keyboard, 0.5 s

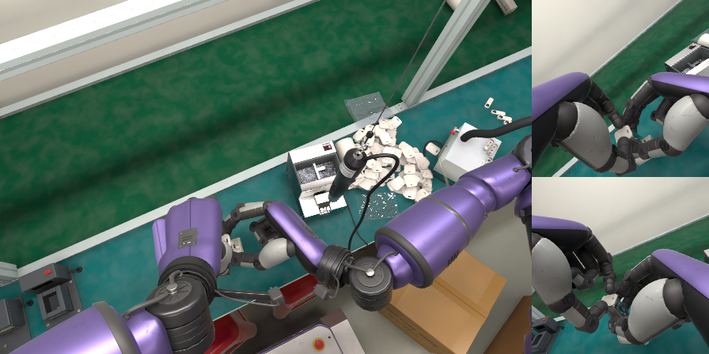R -93 878 162, -87 47 -16, -18 0 98, 23, tips 22 58 217, 41 106 219, 11 107 219, -17 75 98, -39 73 89. L -104 844 164, 8 100 4, 23 2 -97, 9, tips 29 -54 196, 31 -102 198, 11 -76 118, -17 -72 105, -38 -71 95. Camera 1056, 0 94 35, 100 0 0

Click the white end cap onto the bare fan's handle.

R> x15 L> z4 thumb 0 9 1 index -1 -8 2 little -1 0 2
